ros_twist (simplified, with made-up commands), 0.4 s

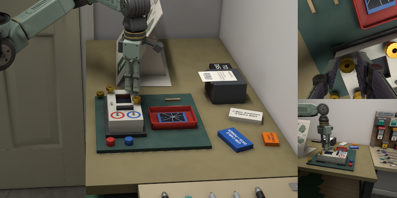R 574 -300 100, 0 0 -100, -68 -74 0, 31. Camera -84 -1502 767, 45 76 -47, 87 -50 2

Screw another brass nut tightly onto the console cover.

twist: {linear: {x: 0.001, y: 0.001, z: 0.000}, angular: {x: 0.00, y: 0.00, z: 2.23}}
gripper: {position: 0.031}
